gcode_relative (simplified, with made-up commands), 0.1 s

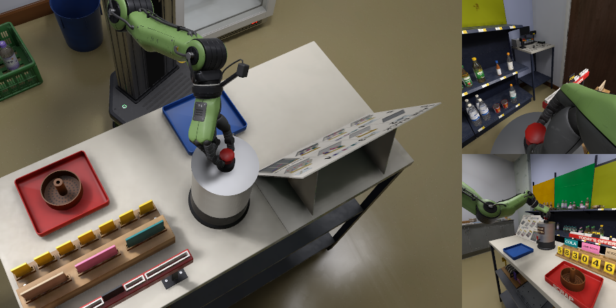R 649 -458 1114, 55 10 -83, 18 -98 -1, 15, tips 14 26 124, 15 68 125, 7 45 63, -10 43 56. Base. Camera 918 -890 2058, -24 41 -88, 76 64 9

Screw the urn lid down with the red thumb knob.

G91 G1 X1.0 Y0.6 Z-0.2 A0.0 B0.0 C0.0 S0.3
